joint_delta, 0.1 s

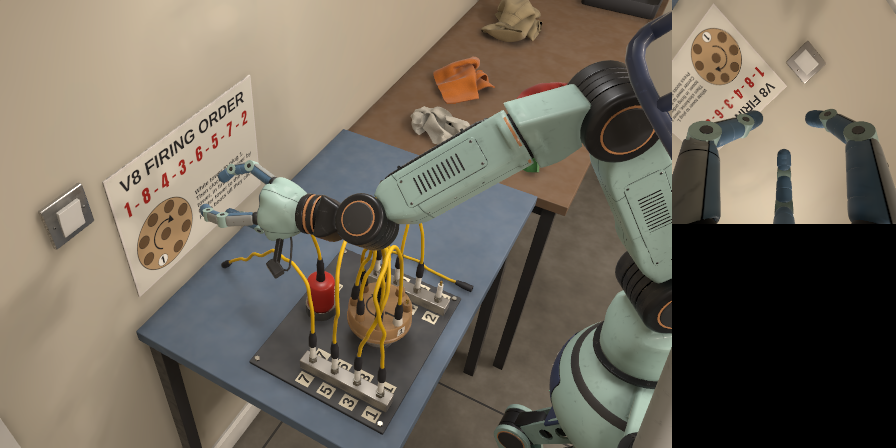R joints -36 18 100 56 -37 -64, 629 308 1250, 97 10 -21, 17 30 94, 56, tips 0 -36 146, 31 18 147, -31 18 147. Torso joints 292. Base. Camera 99 856 1904, 37 -63 -69, -86 -52 1

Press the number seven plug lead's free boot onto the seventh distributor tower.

R502499501498501502501t500500500i500500500m500500500 B517474500
